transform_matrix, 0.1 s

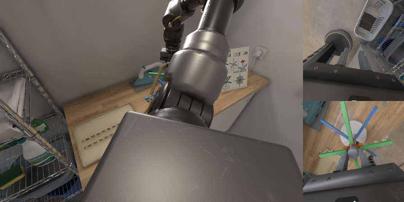R 155 -732 1188, 0 0 -100, -100 -8 0, 32. L 372 189 1024, 0 0 -100, 87 -50 0, 32. Head -74 46. Camera 73 -77 1625, 19 -67 -72, -96 -28 0
right matrix: 0.077 -0.997 -0.003 0.155 -0.997 -0.077 0.004 -0.732 -0.004 0.003 -1.000 1.188; gripper: 0.032
left matrix: 0.498 0.867 -0.003 0.372 0.867 -0.498 0.001 0.189 -0.001 -0.003 -1.000 1.024; gripper: 0.032
head: -1.291 0.801

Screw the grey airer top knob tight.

right matrix: -0.416 -0.909 -0.001 0.154 -0.909 0.416 -0.003 -0.733 0.003 -0.001 -1.000 1.188; gripper: 0.001
left matrix: 0.498 0.867 -0.002 0.372 0.867 -0.498 0.001 0.189 0.000 -0.003 -1.000 1.024
head: -1.290 0.801
